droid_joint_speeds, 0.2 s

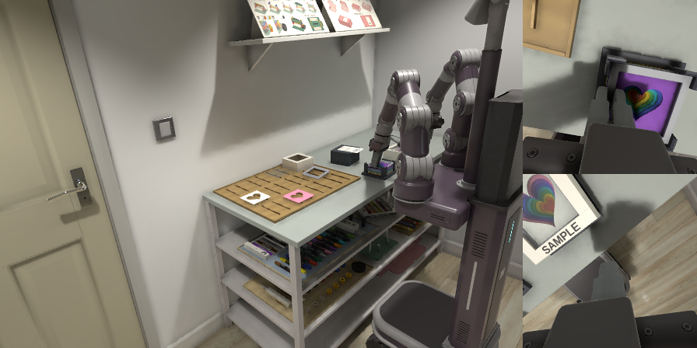R joints 43 -12 26 121 3 39 -16, 270 -373 914, 9 -5 -99, -48 -88 -1, 0. L joints -46 15 23 100 -16 35 62, 369 -77 864, 21 1 -98, 6 -100 0, 9. Torso joints 581. Base. Camera -434 1260 1445, 72 -58 -37, -65 -75 -8

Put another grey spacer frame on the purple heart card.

[0.00, 0.00, 0.00, 0.00, 0.00, 0.00, 0.00, 1.00, 0.00, 0.03, 0.03, 0.00, -0.02, -0.06, 0.03, 0.92, 0.000, 0.000, 0.000, 0.00]
